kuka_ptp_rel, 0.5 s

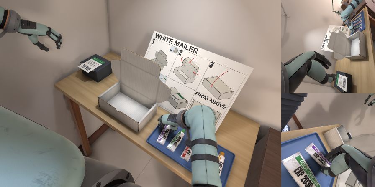R joints 20 21 -11 91 81 -90 -46, 466 -175 797, 24 -2 -97, 11 99 0, 20, tips 12 23 104, 18 55 105, 3 56 105. L joints 19 26 23 133 102 -124 12, 417 277 1055, 38 -1 -93, -60 76 -25, 26, tips 13 -20 104, 18 -59 105, 4 -58 105. Torso joints 290. Base. Camera 38 -202 1384, 67 24 -70, 40 -91 7

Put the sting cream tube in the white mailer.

R: PTP_REL {A1 1.12, A2 2.35, A3 -0.10, A4 5.98, A5 2.44, A6 -4.29, A7 7.63}
R: GRIP(5.1)
R: SET_thumb({thumb_x 0.4, thumb_y 1.0, thumb_z -0.2})
L: PTP_REL {A1 0.01, A2 0.09, A3 0.03, A4 0.06, A5 0.10, A6 0.00, A7 0.09}
L: GRIP(26.5)
